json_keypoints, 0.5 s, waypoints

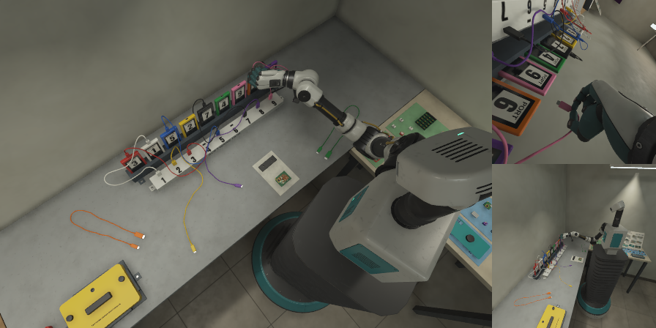R 609 -320 227, 95 -26 -16, 27 96 5, 0, tips 17 38 107, 19 52 108, 7 44 64, -10 43 57, -22 41 52. Base. Camera 180 305 1143, 22 -31 -93, -80 -60 1
{"arm": {"points": [495.2, -288.4, 246.7, 606.7, -329.3, 226.7, 612.2, -310.1, 227.7], "thumb": [17.5, 37.8, 106.7], "index": [19.5, 51.7, 108.3], "middle": [6.8, 44.3, 63.7], "ring": [-9.8, 42.9, 56.8], "little": [-22.0, 41.4, 51.7]}, "base": [0.0, 0.0, 0.000]}

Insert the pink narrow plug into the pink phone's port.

{"arm": {"points": [532.4, -247.7, 218.6, 645.6, -287.5, 208.7, 650.7, -268.2, 209.4], "thumb": [19.5, 52.3, 97.6], "index": [22.5, 38.7, 98.8], "middle": [6.8, 45.5, 62.3], "ring": [-9.9, 43.0, 56.4], "little": [-22.1, 42.3, 50.6]}}
